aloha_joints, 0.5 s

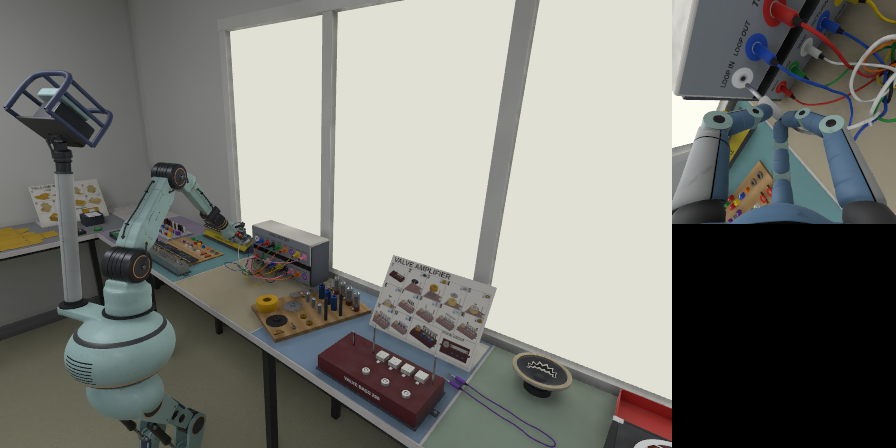R joints -7 32 97 108 -22 89, 652 -2 156, 59 -28 -76, -73 22 -64, 10, tips 0 -24 146, 6 2 142, -8 0 143. Torso joints 284. Base. Camera -872 -1080 857, 89 33 -31, 35 -94 2
[-0.129, 0.566, 1.695, 1.889, -0.390, 1.556, 0.07, 0.000, -0.024, 0.146, 0.006, 0.002, 0.142, -0.008, 0.000, 0.143, 0.284, 0.000, 0.000, 0.000]

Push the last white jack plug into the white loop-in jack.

[-0.108, 0.604, 1.596, 2.188, -0.407, 1.235, 0.05, 0.000, -0.024, 0.146, -0.007, -0.001, 0.133, 0.005, 0.000, 0.137, 0.284, 0.000, 0.000, 0.000]
